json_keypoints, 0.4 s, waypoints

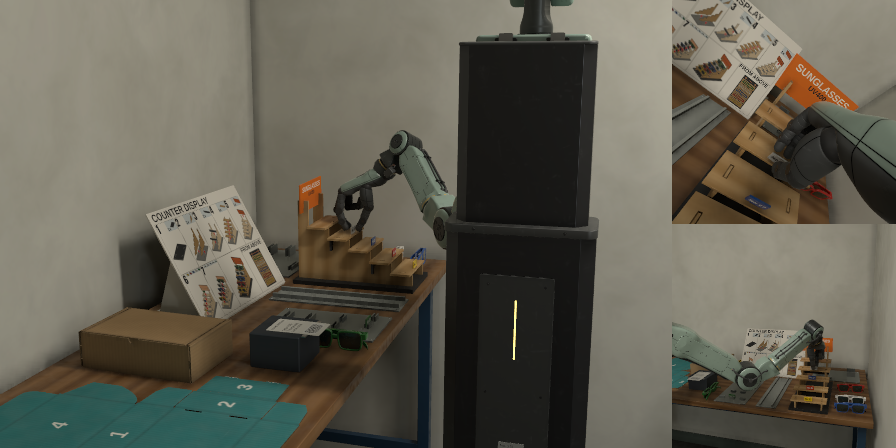R 559 516 156, 0 9 -100, 4 99 9, 15, tips 20 39 148, 31 73 150, 8 73 149, -13 50 76. Base. Camera -1645 -138 656, 93 30 -21, 30 -95 -1
{"arm": {"points": [558.6, 505.2, 275.4, 558.4, 498.8, 154.3, 559.8, 533.8, 157.6], "thumb": [19.5, 38.5, 148.2], "index": [31.0, 72.9, 150.1], "middle": [8.5, 72.6, 149.4], "ring": [-13.3, 49.7, 76.2]}, "base": [0.0, 0.0, 0.000]}

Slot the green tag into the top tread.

{"arm": {"points": [507.7, 489.5, 308.8, 507.4, 483.0, 187.7, 508.7, 517.4, 190.8], "thumb": [19.5, 39.5, 149.1], "index": [31.1, 73.6, 150.0], "middle": [8.8, 73.3, 149.4], "ring": [-13.3, 48.2, 79.1]}, "base": [0.1, 0.0, 0.000]}
